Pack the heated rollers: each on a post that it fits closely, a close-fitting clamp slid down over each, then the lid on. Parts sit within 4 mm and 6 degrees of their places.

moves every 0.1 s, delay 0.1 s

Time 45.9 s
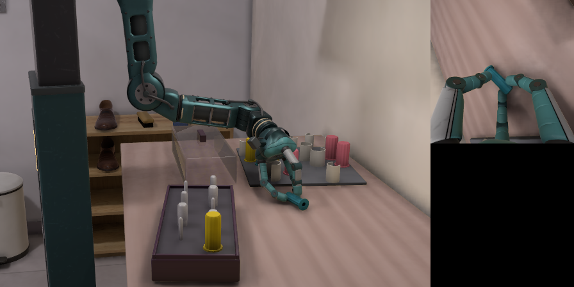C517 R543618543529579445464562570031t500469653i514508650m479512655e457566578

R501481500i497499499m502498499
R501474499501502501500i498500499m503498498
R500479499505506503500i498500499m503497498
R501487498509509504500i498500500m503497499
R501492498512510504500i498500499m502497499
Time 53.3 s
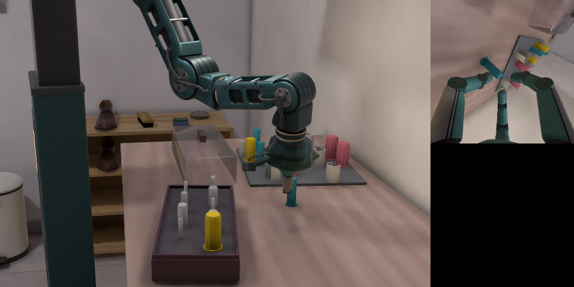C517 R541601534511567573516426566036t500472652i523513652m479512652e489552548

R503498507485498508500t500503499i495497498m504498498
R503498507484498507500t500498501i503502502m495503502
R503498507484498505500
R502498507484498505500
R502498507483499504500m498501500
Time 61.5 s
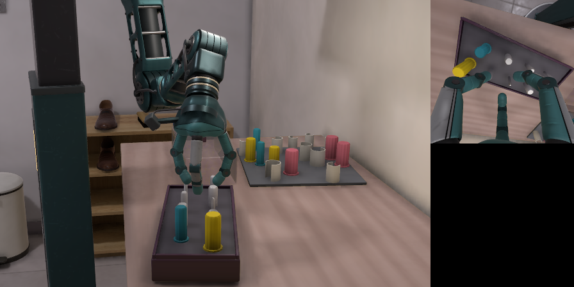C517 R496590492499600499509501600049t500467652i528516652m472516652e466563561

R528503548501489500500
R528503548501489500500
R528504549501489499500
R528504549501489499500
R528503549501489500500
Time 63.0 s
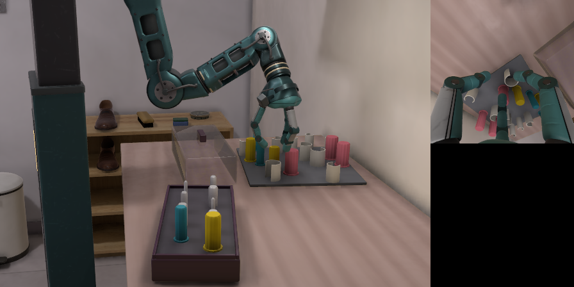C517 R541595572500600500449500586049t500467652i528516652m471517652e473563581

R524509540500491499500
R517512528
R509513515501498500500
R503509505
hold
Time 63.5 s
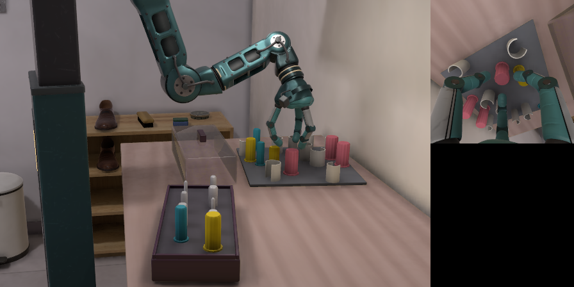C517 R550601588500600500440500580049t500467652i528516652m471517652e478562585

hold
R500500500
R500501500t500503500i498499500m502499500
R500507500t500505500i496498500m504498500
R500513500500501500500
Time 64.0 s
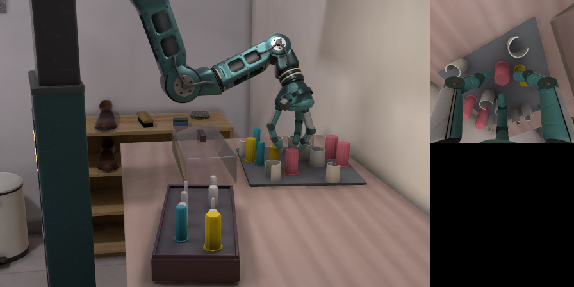C517 R550602588500600500440500580046t500470652i527516652m473516652e478562585

R500515500t500505500i496498500m504498500
R500513500t500505500i496498500m504498500
R499508500t500505500i496498500
Rt500505500i496498500m504498500
Rt500505500i496497500m504498500
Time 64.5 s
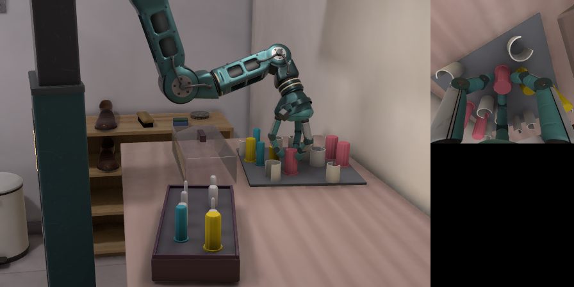C517 R549607588500600500440500580033t500477652i522513653m478513652e476562584

R500499500t500499500i499500500
R501493500t500501499i498499499m501500500
R500485499t500506498i493496497m506497498
R498473495t500511496i488493494m510494495
R494466488500501500500t500512495i485491493m513492493
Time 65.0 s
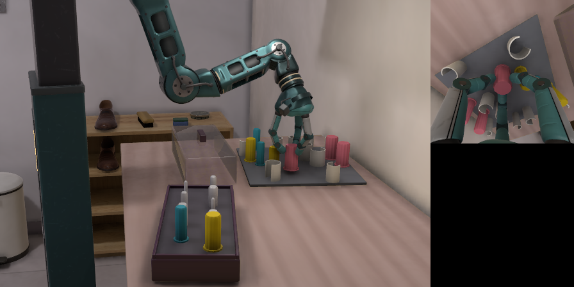C517 R549601587500600500440500580029t500479652i520512652m480512652e477562584

R488469475500506500500
R482477462500511500500
R478485455500513500500
R477490453499515500500
R476495452499515501500
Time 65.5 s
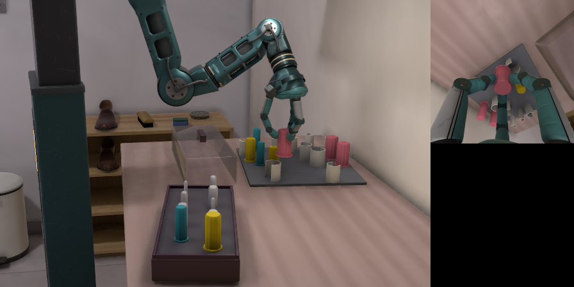C517 R540589567501600500457500590028t500479652i520512652m480512652e474563579

R477496452500515501500
R477497452500515501500
R477496452499516500500
R477497453499516500500
R477497453499515501500
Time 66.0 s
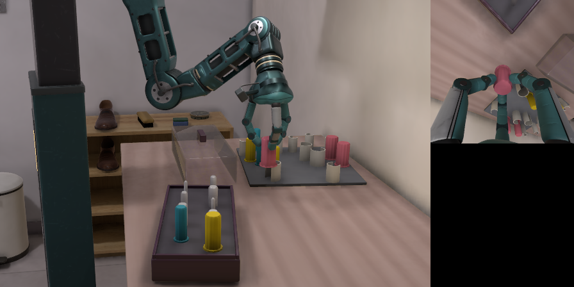C517 R528587541501600500485500599028t500479652i520512652m480512652e470564573

R477496452499515501500
R477496452499516500500
R477496452499516500500
R477496452499515500500
R477496452499515501500
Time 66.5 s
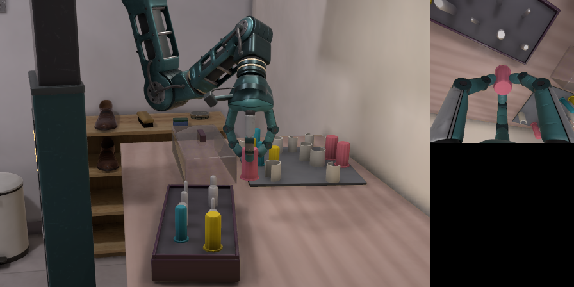C517 R515585515501600500514500599028t500479652i520512652m480512652e472563565

R477496452499515501500
R478496452499515500500
R478497453500515500500
R478497455500515500500
R480498459499513500500
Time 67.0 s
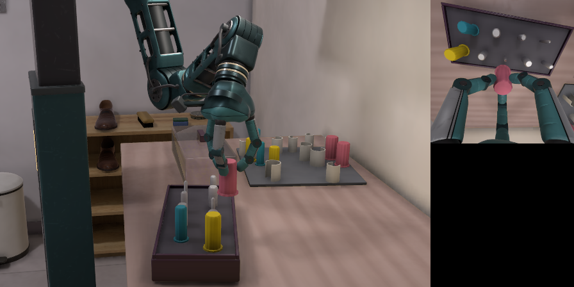C517 R503584489501600501541499591028t500479652i520512652m480511652e475558550

R486502471499508501500
R492506483499503501500
R497505493t500509497i489493495m510494496
Rt500507497i491494496m508495497
Ri491494496
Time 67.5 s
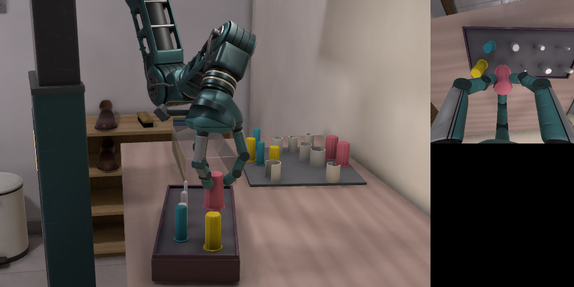C517 R499586480500600500548500588029t500479652i520512652m480512652e475556545

Ri491494496
R500500500i491494496
R500502499
R499506498
R499512499
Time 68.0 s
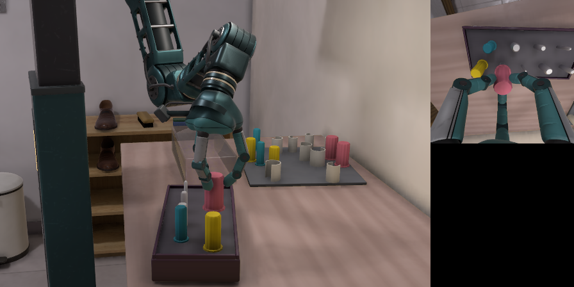C517 R499587479500600499548500588029t500479652i520512652m480512652e475556546

R500517500
R500520500
R500521500
R500517500
R500512500
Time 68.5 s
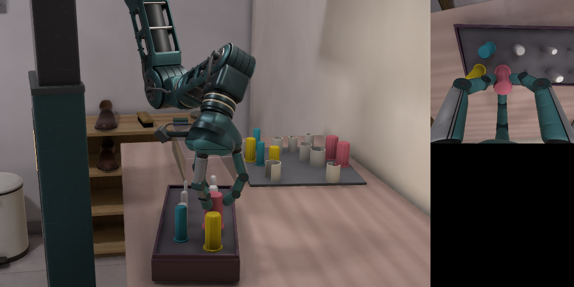C517 R499597479500600500548500588029t500479652i520512652m480512652e473558548

R500506500
hold
Rt500508496i490493495m510494495
Ri490493495
Rt500506498i493495497m506496497
Rt500502499i498498499m502499499
R500499500t500499500i501500500m499500500
Rt500499500i501501500m499501500
R500498500t500498500i502501500m498501500
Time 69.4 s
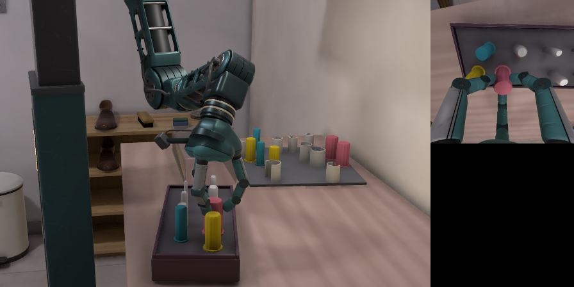C517 R499598479500600500548500588032t500477652i522512652m478512652e473558549

R500489501t500498500i502501500m498501500
R501479504t500494500i504503500m496503500
R507476517500497500500t500494500
R513479533500494500500
R517488546500490500500
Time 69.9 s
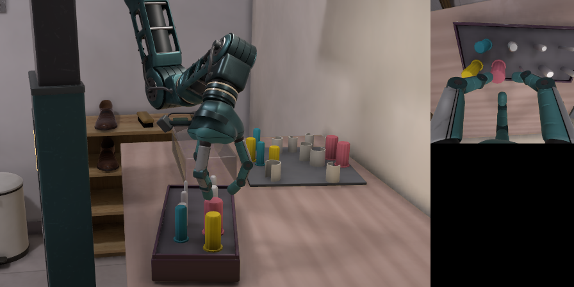C517 R502589487500600499544501590043t500470652i526515652m474515652e474559551

R518498552500488500500
R519504554501487500500
R519506553501486500500
R519506552501486500500
R519506553501487500500
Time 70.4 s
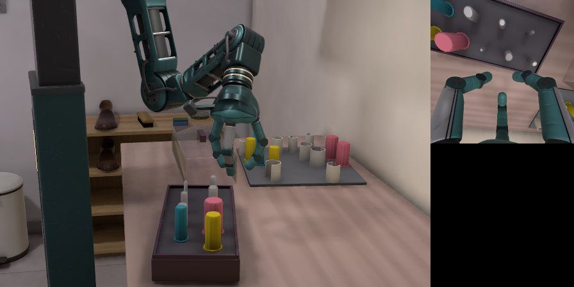C517 R511590515500600499520501598044t500470652i526515652m474515652e468564568

R519506553501487500500
R519506553501487500500
R520506553501486500500
R520507553501486500500
R520507552501487499500
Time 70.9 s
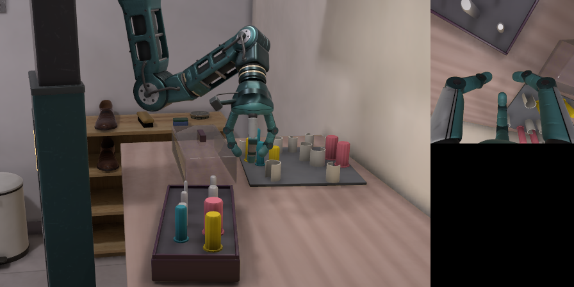C517 R521593544500600499495501600044t500470652i526515652m474515652e463565576

R520506552501487499500
R520506553501486500500
R520506553501486500500
R520506554501487500500
R520506553501487500500
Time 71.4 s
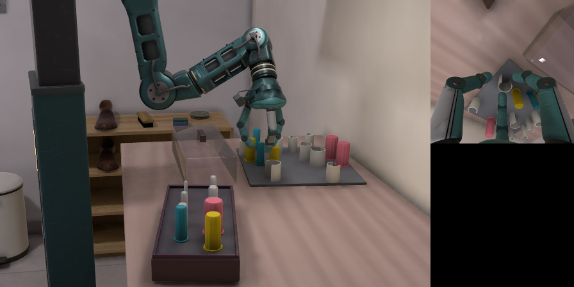C517 R531596573500600499471501596044t500470652i526515652m474515652e466565580

R520506551501487500500
R518506546502488500500
R513508533502493500500
R508510519501497499500
R504507508
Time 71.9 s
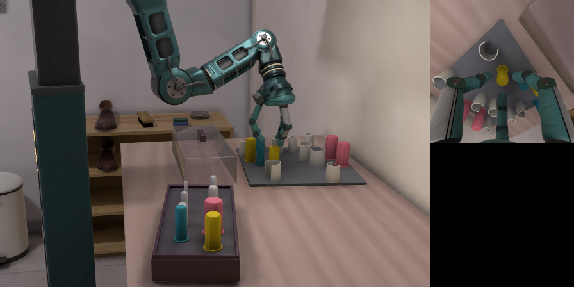C517 R538600594500600499455500589044t500470652i526515652m474515652e472563586

R501502502
hold
hold
R501507500t500502500i498499500m501499500
R501514500500500501500t500504500i496498500m503498500
R500516499t500504500
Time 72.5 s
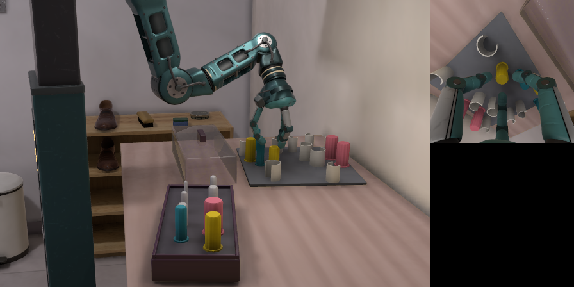C517 R539603594500600500455500589042t500471652i526515652m474515652e472563586

R500513499t500504500i496498500m503498500
R499508500t500504500i496498500m503498500
Rt500504500i496498500m503498500
Rt500504500i496498500m503498500
Rt500504500i496498500m503498500
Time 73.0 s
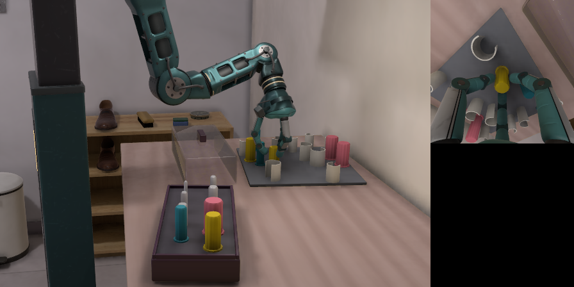C517 R539608594500600500455500589030t500477652i520511652m479512652e471563585

Rt500504500i496497500m503498500
R500498500t500504500i498499500m503498500
R500493500t500499500i500500499m503498500
R500485499t500502499i495497498m503499499
R498474495t500507497i489494495m507496496
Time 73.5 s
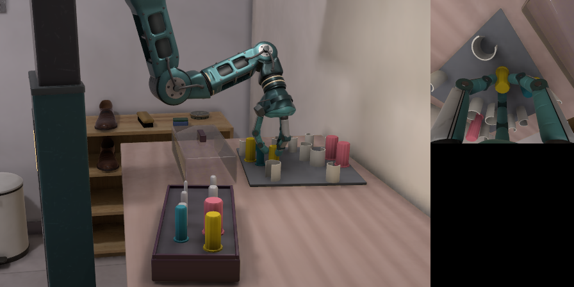C517 R539605594500600500455500589025t500479653i518511653m482511653e472563585

R494465489500501500500t500509497i488493495m508495496
R485468476500503500500i490494495
R478475464500504500500t500509496i489493494m509495495
R474484458500505501500t500510496i488493494m511494495
R472489456500505501500t500511495i486492493m512493494
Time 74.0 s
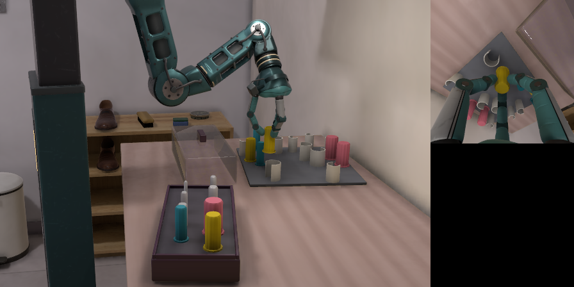C517 R532590582500600500459500591022t500481652i517510652m483510652e467564581

R472493455499505500500
R472495455499506500500
R473495455499506501500
R473495455499506501500
R473495455499506500500
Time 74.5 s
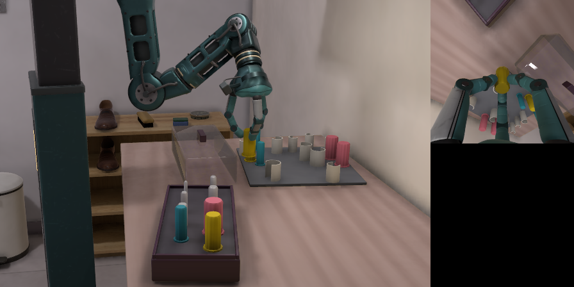C517 R517587557500600501469499595022t500481652i516509652m483510651e456566578

R472495455499506500500
R472495454499505500500
R472495454499505500500
R473494454499506500500
R473494454499506500500
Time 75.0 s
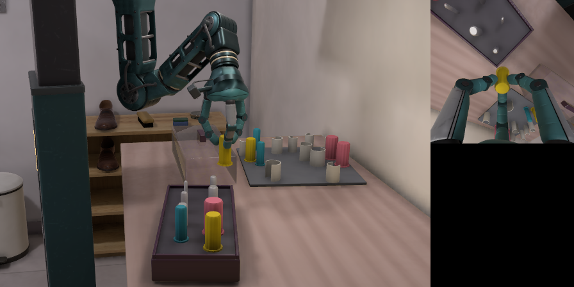C517 R502584532500600501479499598022t500481652i516509652m483510651e454566578

R473495455500506501500
R473496455499506501500
R474498457499505500500
R477502462499504500500
R484507473499503500500
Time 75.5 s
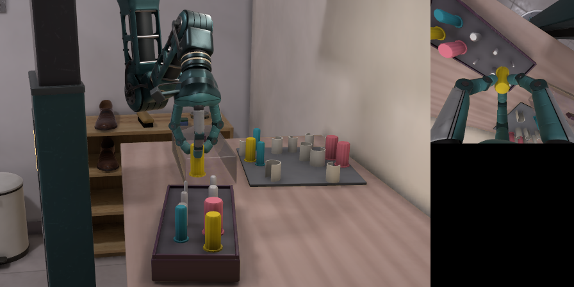C517 R488582508500600501489499599022t500481652i516509652m483510651e459565569

R492511486
R497508495t500509496i489493495m509494496
Rt500507497i491494496m507495497
Ri491494496
Ri491494495
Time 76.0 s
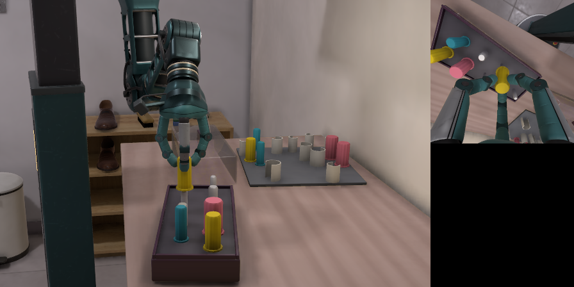C517 R484585503500600500491500600022t500481652i517510652m482510652e459565569

Ri491494495m508495496
R501503500500500501500
R501507500499500502500
R500512501
R500517501
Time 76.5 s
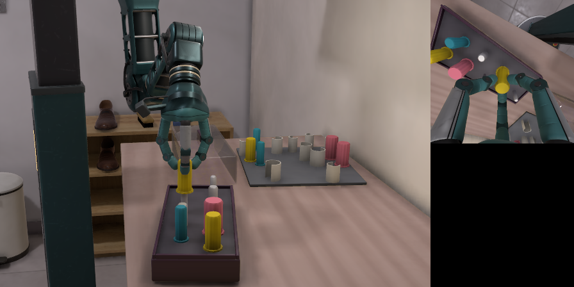C517 R485588503498600499491501600022t500481652i517510652m482510652e458565571

R500521500
R500522500i491494496
R500518500
R500512500
R500506500
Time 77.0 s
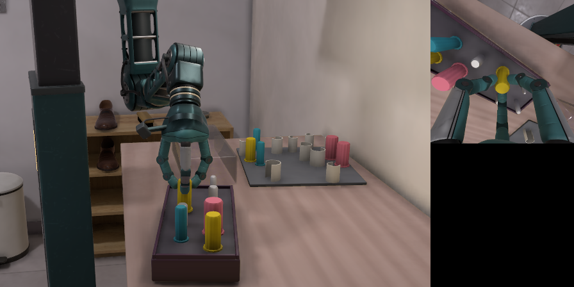C517 R485598502498600499491501600022t500481652i517510652m483510652e456565575

hold
Rt500509496i490493495m509494496
Rt500510495i488492494m510494495
Rt500508496i491493495m508495496
R500500501t500502499i497498499m503498499
Rt500499500i501500500m499500500
Rt500499500i501501500m499501500
R500498500t500498500i502501500m498501500
R501489500t500498500i502501500m498501500
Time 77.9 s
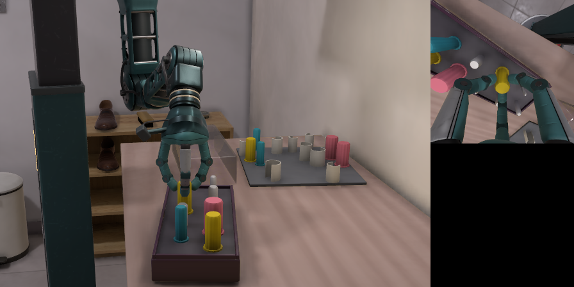C517 R485598503498600499491501600026t500479652i519511653m481511652e456565575

R503480503t500494500i505503500m495503500
R514479514500499500500t500489500i509505500m490506500
R527484526500497500500m492505501
R536493534501495500500i506503500
R539500538501495500500
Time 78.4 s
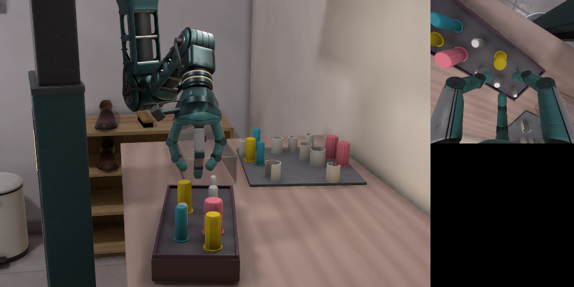C517 R495590512498600499487501599047t500468652i527516653m472516652e457565575

R540503539500495500500
R540504539501494499500
R540504539501494499500
R540504539501494499500
R540504538501494500500
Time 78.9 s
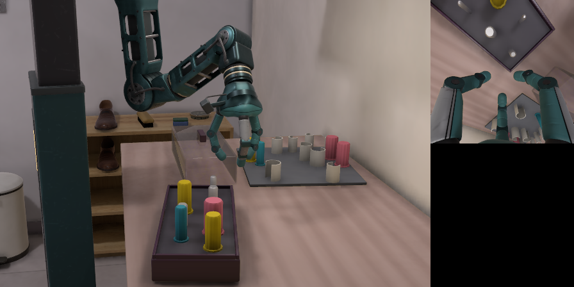C517 R516592534499600499477501597049t500467652i528516653m472516653e459565576

R540504538501494500500
R540504539501494499500
R540504539501495499500
R540504539501495500500
R540503538501494500500
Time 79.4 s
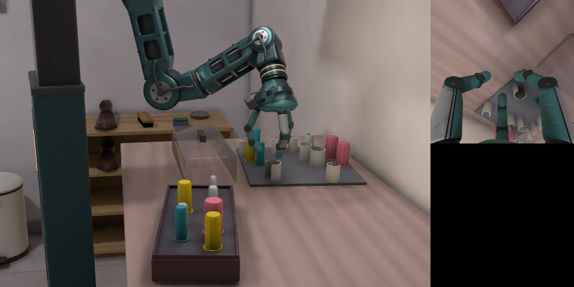C517 R537594555499600499467500594049t500467652i528516653m472516653e472564577

R540503539501494499500
R540504539501494499500
R540504539500494499500
R540503538500494499500
R540503538501495499500
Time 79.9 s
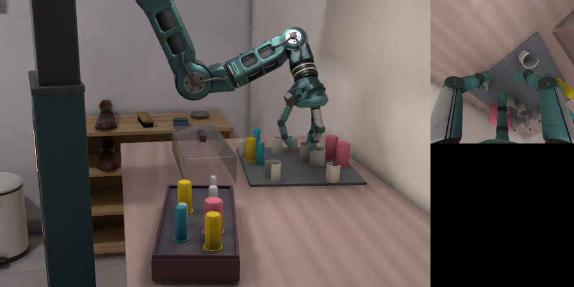C517 R559596577499600499456501590049t500467652i528516653m472516653e489558584

R540503539501495499500
R539503539501494500500
R539504538500494500500
R538504536500494499500
R534505533501495499500
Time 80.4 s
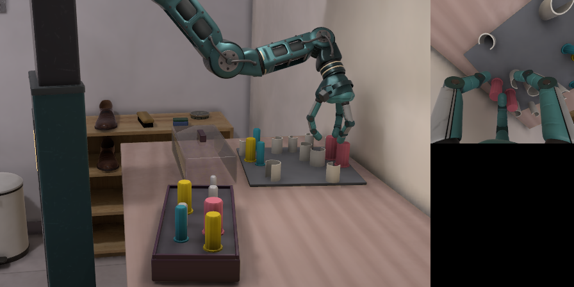C517 R580598598499600499447500585049t500467652i528516653m472516653e508544594

R524507524
R513509513
R506507505
hold
hold
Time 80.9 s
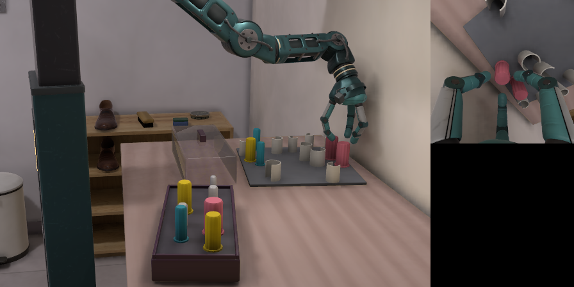C517 R587601606499600500445500584049t500467652i528516653m472516653e516536599

hold
R499507499500499500500t500505500i495497500m505497500
R499514499
R499515499i495497500
R500512499500500499500t500505500i495497500m505497500
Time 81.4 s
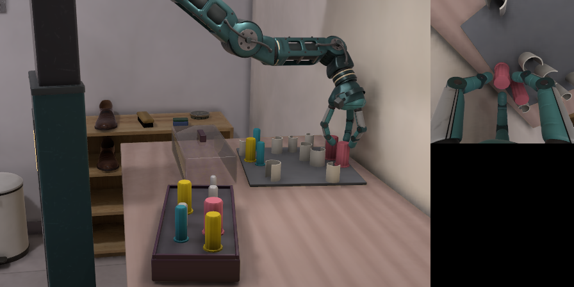C517 R587605605499600500444500583039t500472652i524514653m476514653e516536599

R500507500i495497500m505497500
R499503500t500504500i495497500m505497500
Ri498499500m505497500
R500499500t500503499i496497498m504498498
R500493499t500507497i490494495m509495495
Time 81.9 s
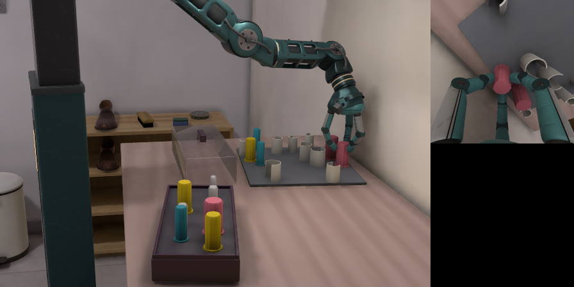C517 R587607605500600500444500583032t500475653i521512653m480512653e515536599

R498485497t500511495i485491492m514492492
R489477488500502500500
R479472477500504500500
R470476467500507500500
R465482461500509500500
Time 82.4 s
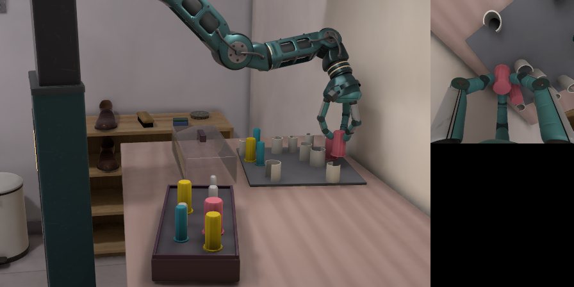C517 R579596596501600500449500586029t500477652i519511652m481511652e506546593

R463488458500511501500i487492494
R462492457499511501500
R462494457499511501500
R462494457500512501500
R462494457500512501500
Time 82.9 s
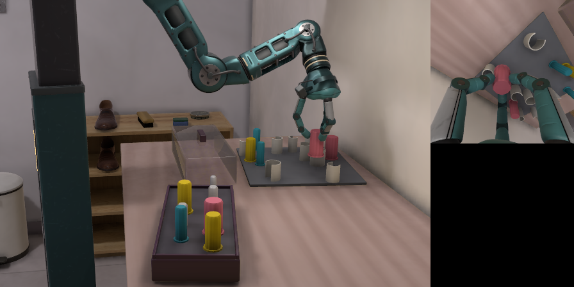C517 R559591573501600500468500595029t500477652i519511652m481511652e492557582

R461494457499511501500
R462493458499511501500
R463493458500511500500
R463494458500511500500
R462494458499511501500
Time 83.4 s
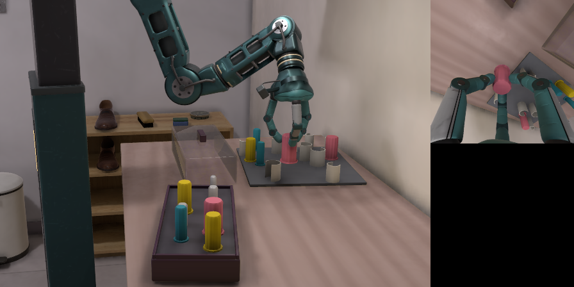C517 R539587550501600501488500599029t500477652i519511652m481511652e479562575

R462493457499511501500
R463493458500511501500
R463494458500511501500
R463494458499511501500
R463493458499511500500
